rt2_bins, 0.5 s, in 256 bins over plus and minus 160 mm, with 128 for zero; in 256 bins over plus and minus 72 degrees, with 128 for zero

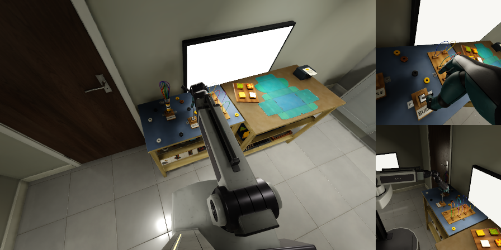R 660 67 181, 0 23 -97, 81 -57 -13, 39, tips 15 9 122, 15 89 122, 6 36 87, -8 31 78, -18 32 70. Base. Camera 23 166 892, 55 -4 -84, -8 -100 0

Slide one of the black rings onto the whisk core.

0 187 144 77 134 116 161 168 128 127 128 129 123 129 128 128 128 128 128 128 128 128 128 128 128 128
